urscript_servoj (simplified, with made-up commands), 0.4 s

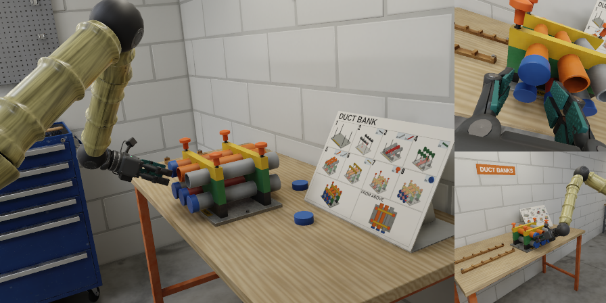R joints 126 12 38 112 59 80 140, 807 -121 120, 71 -53 -47, -60 -80 -1, 64. Torso joints 566. Base. Camera -253 -975 526, 84 48 -25, 47 -88 -10
servoj([2.2030, 0.2021, 0.6568, 1.9611, 1.0374, 1.3929, 2.4414])
rq_move(110)
set_torso([0.566])
set_base([0.000, 0.000, 0.0000])

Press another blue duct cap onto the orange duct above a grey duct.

servoj([2.2370, 0.1507, 0.6542, 1.9312, 1.1841, 1.3965, 2.1508])
set_base([0.000, 0.000, 0.0001])
